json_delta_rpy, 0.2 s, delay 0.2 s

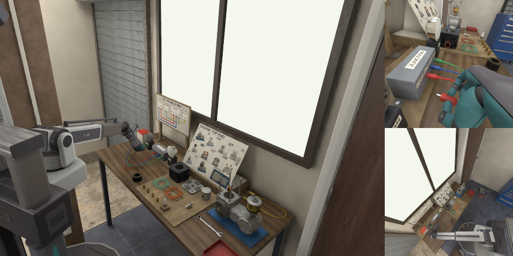R 734 -29 815, 39 -29 -87, -61 -79 -1, 0, tips 18 36 104, 20 59 104, 7 33 74, -8 29 68, -17 31 60. Base. Camera -615 -978 1729, 84 35 -40, 40 -92 4

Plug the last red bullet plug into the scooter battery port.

{"arm": {"position": {"x": 14.3, "y": 36.2, "z": 2.4}, "rotation": {"roll": 3.3, "pitch": -1.3, "yaw": 2.9}, "grip": 0.01, "thumb": {"thumb_x": 0.7, "thumb_y": 2.3, "thumb_z": -0.8}, "index": {"index_x": 0.2, "index_y": -2.6, "index_z": -0.5}}}
